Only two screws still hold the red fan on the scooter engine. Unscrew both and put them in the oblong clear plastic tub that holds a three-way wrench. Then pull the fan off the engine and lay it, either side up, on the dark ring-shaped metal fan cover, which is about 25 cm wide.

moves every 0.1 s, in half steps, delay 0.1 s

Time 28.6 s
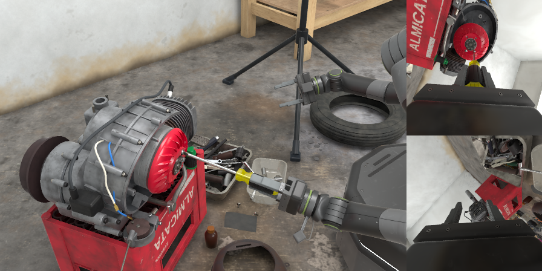C536 R558703593403523492523577440058e662677547 L521680453410483540497410457031e613652384

L479474479498518488500
L479476483498516488500
L478478487500514488500
L476480491500514486500
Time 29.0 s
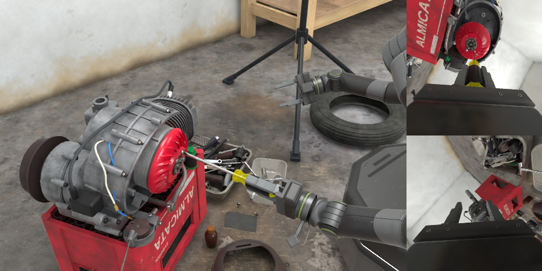C536 R558702593403523492523577440058e662677547 L519675447415493553484409461031e601635373

L475482496502514486500
L479490505508510487500
R500500500 L484498515516504485500
L485502522520502483500
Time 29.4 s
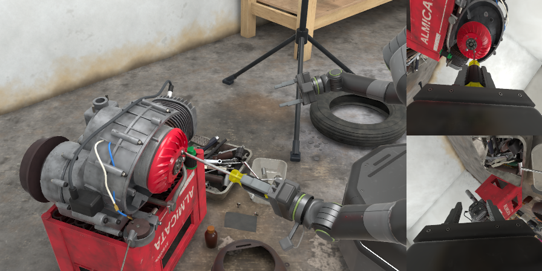C536 R558702593403522492523577440058e662676547 L517672444420499560474411463031e591623368

L483502525521502479500
L483504525525504476500
L483504525526504474500
L483506523526504470500
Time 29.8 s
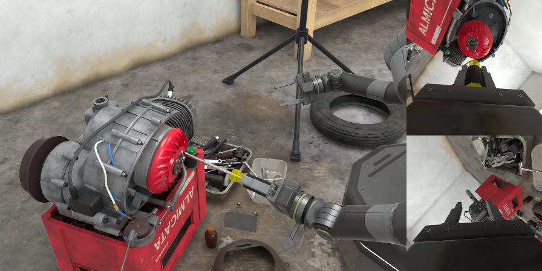C536 R558702593403522492523577440058e662676547 L517673445420497559467420450032e593625369

L481506519526504468500
L482506517526506468500
L484506515526506468500
L486506514524506468500
